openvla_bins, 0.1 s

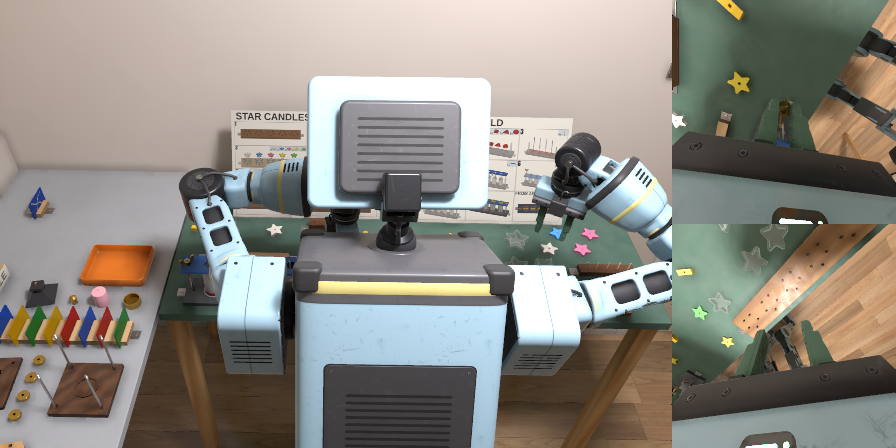R 480 14 1329, -1 73 68, 86 36 -37, 44. L 19 70 1443, -1 73 69, 17 68 -71, 14. Base. Camera 1164, 1 -73 -68

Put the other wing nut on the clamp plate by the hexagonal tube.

128 128 128 128 128 128 101 116 127 122 128 145 145 0 128 128 128
